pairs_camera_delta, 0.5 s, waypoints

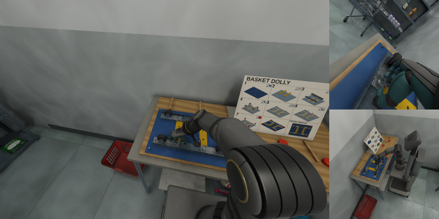R 65 170 637, 10 73 67, -95 -13 29, 19, tips 13 17 90, 14 60 92, 5 37 62. Base. Head 11 45. Camera 1494, 0 -71 -71

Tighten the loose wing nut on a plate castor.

position x=+31 y=-1 z=+1 rotation rx=+0.2 ry=+1.8 rz=+0.5 grip=-1 index index_x=+0 index_y=+0 index_z=+0 middle middle_x=+0 middle_y=-1 middle_z=+0
